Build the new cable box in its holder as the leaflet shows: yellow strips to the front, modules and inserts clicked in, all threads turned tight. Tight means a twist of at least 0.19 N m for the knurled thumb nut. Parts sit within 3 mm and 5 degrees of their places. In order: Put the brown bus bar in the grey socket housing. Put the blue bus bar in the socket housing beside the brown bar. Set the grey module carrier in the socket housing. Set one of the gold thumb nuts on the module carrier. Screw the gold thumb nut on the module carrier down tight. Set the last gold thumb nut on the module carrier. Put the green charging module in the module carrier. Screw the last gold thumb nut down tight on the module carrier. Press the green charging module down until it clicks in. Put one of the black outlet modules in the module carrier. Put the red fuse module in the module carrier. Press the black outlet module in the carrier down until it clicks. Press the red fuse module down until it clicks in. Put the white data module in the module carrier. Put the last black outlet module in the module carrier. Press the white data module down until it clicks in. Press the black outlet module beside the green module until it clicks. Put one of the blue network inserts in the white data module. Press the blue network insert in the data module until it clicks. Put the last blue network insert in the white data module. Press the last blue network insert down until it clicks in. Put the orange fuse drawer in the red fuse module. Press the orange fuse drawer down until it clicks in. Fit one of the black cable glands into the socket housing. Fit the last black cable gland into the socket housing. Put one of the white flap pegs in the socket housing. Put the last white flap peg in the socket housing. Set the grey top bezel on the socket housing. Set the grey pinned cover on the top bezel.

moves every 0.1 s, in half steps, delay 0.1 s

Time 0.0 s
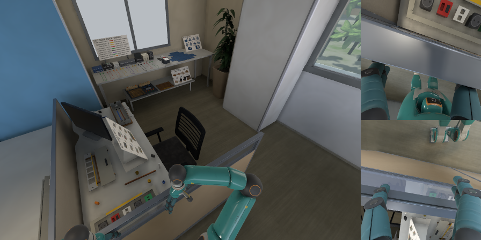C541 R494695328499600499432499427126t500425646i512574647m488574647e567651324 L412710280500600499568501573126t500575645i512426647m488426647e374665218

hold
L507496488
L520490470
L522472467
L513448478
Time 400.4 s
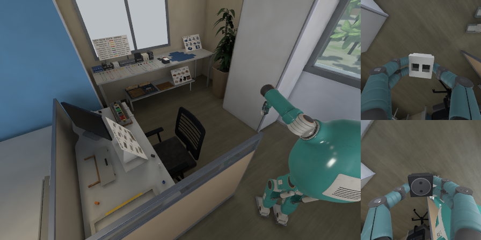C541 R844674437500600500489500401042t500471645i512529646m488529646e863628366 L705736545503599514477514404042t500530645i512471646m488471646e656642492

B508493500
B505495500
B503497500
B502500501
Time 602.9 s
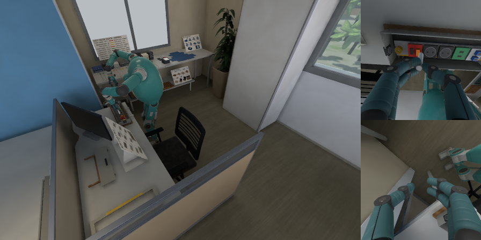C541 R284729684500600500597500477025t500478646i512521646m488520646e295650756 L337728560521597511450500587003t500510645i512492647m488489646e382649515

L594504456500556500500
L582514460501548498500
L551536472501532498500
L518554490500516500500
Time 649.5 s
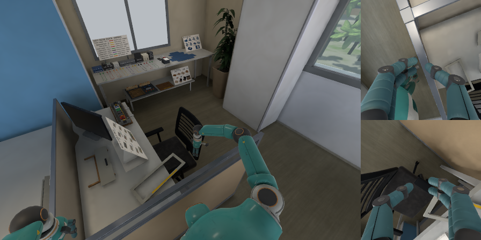C541 R526738430498600495466495406031t500475646i512523646m488523646e579650390 L396673283500600500482500598015t500517645i512485646m488484647e435594223

Le470530473
Le463542469
Le462546470
L500500500e461548472
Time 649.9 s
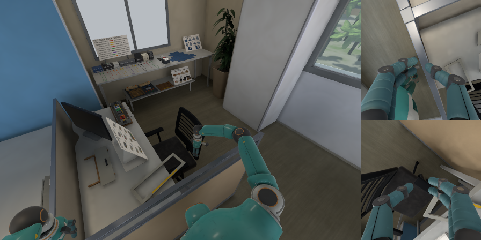C541 R526739430498600495466495406031t500475646i512523646m488523646e579650390 L396673283500600500482500598015t500517645i512485646m488484647e430599218

Le461550475
Le460554481
Le460558485
Le463558487
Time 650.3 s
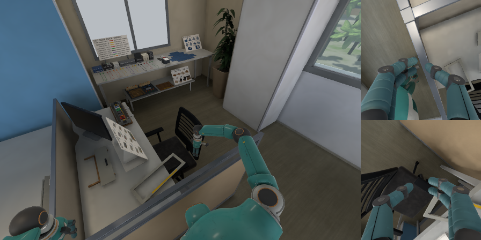C541 R526739430498600495466495406031t500475646i512523646m488523646e579650390 L396673283500600500483500598015t500517645i512485646m488484647e421611213

Le465560493
Le470554496
Le479540499
Le487526499
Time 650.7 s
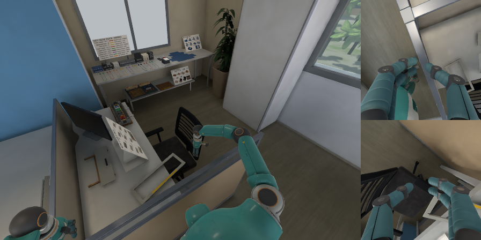C541 R526739430498600495466495406031t500475646i512523646m488523646e579650390 L396673283500600500483500598015t500517645i512485646m488484647e413624211

Le493516500
Le496508500
Le498504499
Le498502499
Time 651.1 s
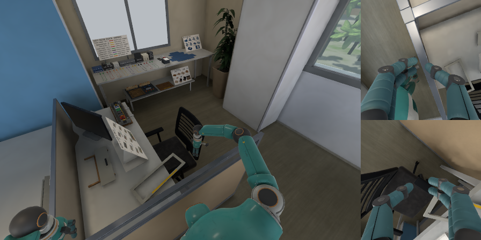C541 R526738430498600495466495406031t500475646i512523646m488523646e579650390 L396673283500600499483500599015t500517645i512485646m488484647e411627211

Le498502499
Le498502499
hold
L498500499501498498500
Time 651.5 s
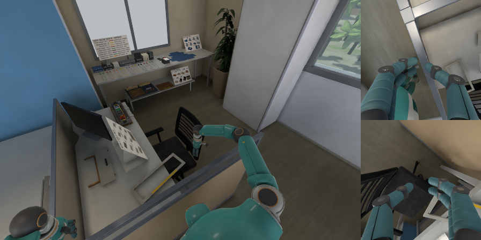C541 R526738430498600495466495406031t500475646i512523646m488523646e579650390 L396673283500600499483500599015t500517645i512485646m488484647e411628211

Le498498499
L500500500500500500500
hold
hold
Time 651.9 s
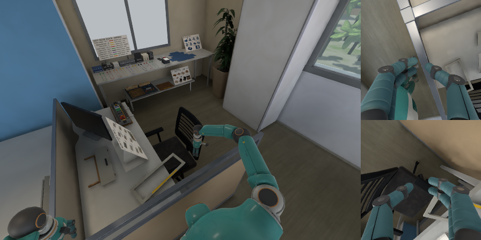C541 R526738430498600495466495406031t500475646i512523646m488523646e579650389 L396673283500600500482500598015t500517645i512485646m488484647e411628211

hold
hold
R488498486500484500500 L498506527500512500500t500508500i500492500m500493499e471538529
R473498470498468499500 L495514555500528500500m500493499e457546556
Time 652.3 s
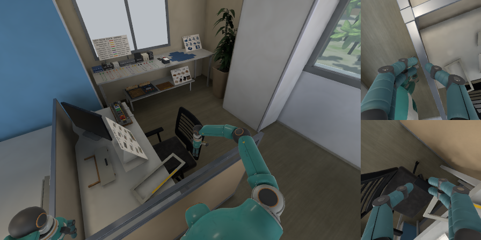C541 R526738430498600495468495405031t500475646i512523646m488523646e579650389 L396673283500600500483500599016t500517645i512485646m488484647e411628211

R461500460498454499500 L493520589500542500500m500494500e456528581
R451498457500444500500 L493522610501554503500e465498593
R447496457500442500500 L496528621500562504500e473486605
R446502458498442499500 L497536626500568504500m500499500
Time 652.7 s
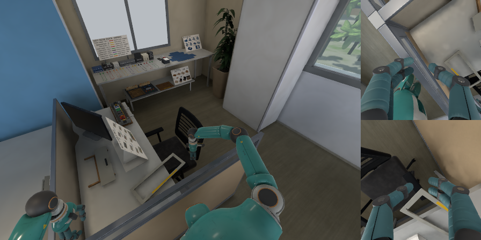C541 R516738421501600495505495400031t500475646i512523646m488523646e575649389 L395677299501600500510500600030t500525645i512477646m488477646e404634223

R440500464498440499500 L498536620500564504500
R436500471498442499500 L500540605501558503500
R429502474499442502500 L503544597502558501500
R432506478499446502500 L507546595502560501500
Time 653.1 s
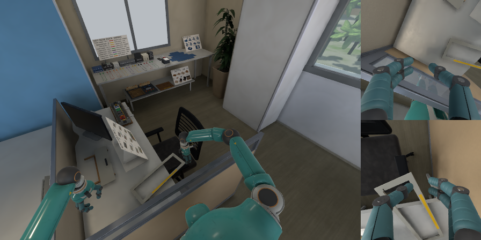C541 R502738414503600495548494413031t500475646i512523646m488523646e565651389 L395685325499600500555501583031t500525645i512477646m488477646e400637248

R448528485500458500500 L510550589501560503500
R466548491500470500500 L514554590501562503500
R485546498500484500500 L516558586501564503500
R496532500 L521560582502566504500
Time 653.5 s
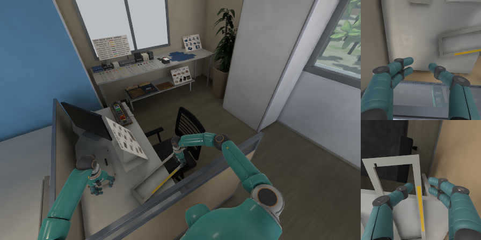C541 R492745411505600495571493430031t500475646i512523646m488523646e553658386 L398697345498600501587501549031t500525645i512477646m488477646e401644267

R500518500 L524562577501564503500
L527566572501564503500
L531570565500564504500
L534572560500564504500
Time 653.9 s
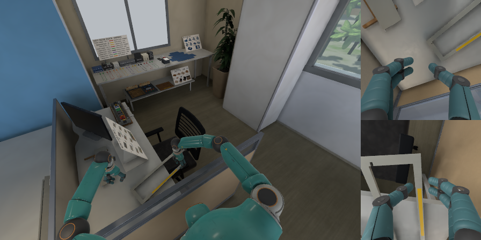C541 R492749411504600496572494431031t500475646i512523646m488523646e552661385 L403711361497600502600503501031t500525645i512477646m488477646e407652284

L537578555501566503500
L540578547501564503500
L542578543500560504500
L542582539500554504500
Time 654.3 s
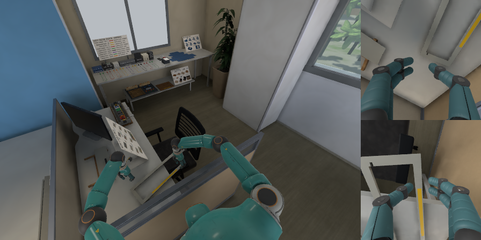C541 R492748411504600496572494431031t500475646i512523646m488523646e552661385 L412728373496600503588505454031t500525645i512477646m488477646e414661295

L532580528499542502500
L515572514499526502500
L504556505502514501500
L502538501
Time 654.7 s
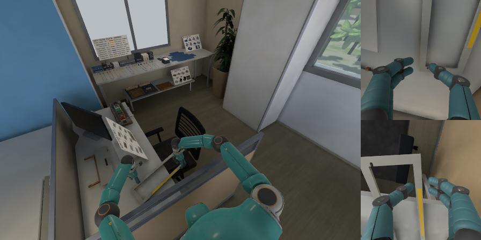C541 R492749411504600496572494431031t500475646i512523646m488523646e552661385 L418745378496600503572505431031t500525645i512477646m488477646e422670303

L500520500
hold
hold
hold
hold
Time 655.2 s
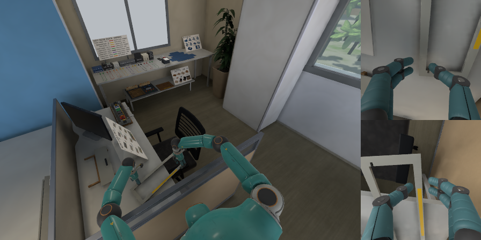C541 R492748411504600496572494431031t500475646i512523646m488523646e552661385 L418748378496600504572506430031t500525645i512477646m488477646e423673303

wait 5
L502500501
hold
hold
hold
Le502490504
Le502478508
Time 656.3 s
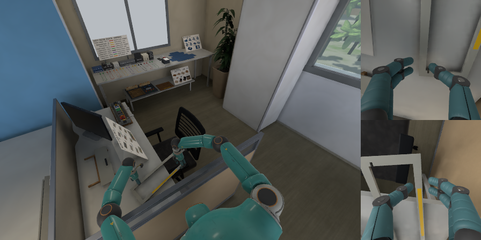C541 R492748411504600496572494431031t500475646i512523646m488523646e552661385 L418748378496600504572506431031t500525645i512477646m488477646e423673303

L501498503e502472508
Le501474510
Le502474508
Le504474509
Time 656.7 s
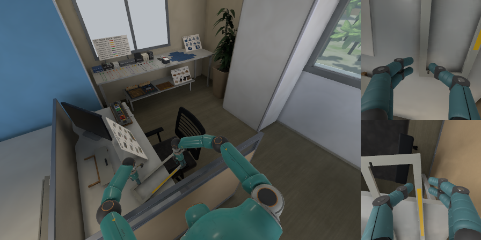C541 R492749411505600496572494431031t500475646i512523646m488523646e552661385 L418749379496600504572506431031t500525645i512477646m488477646e424667305

Le507476509
L500500500
hold
hold
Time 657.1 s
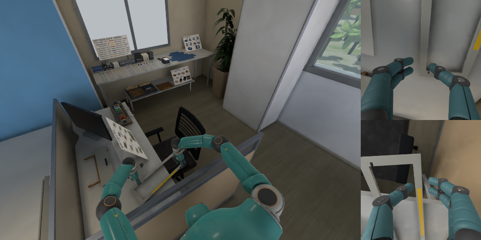C541 R492748411504600496572494431031t500475646i512523646m488523646e552661385 L418748379496600504572506431031t500525645i512477646m488477646e425663306

hold
R499504502 L501504498
R498524503 L504528498500498500500
R497546505 L507554497499496502500
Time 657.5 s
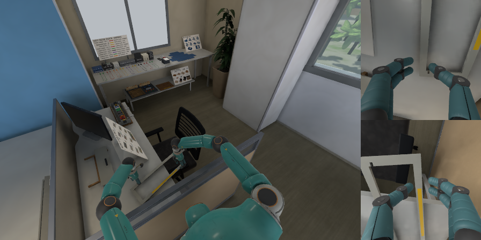C541 R492749411504600496572494431031t500475646i512523646m488523646e552661385 L418749378496600504572506431031t500525645i512477646m488477646e425663306

R497550505 L507558497
R498538503 L502542501
R499518502 L500520500
hold
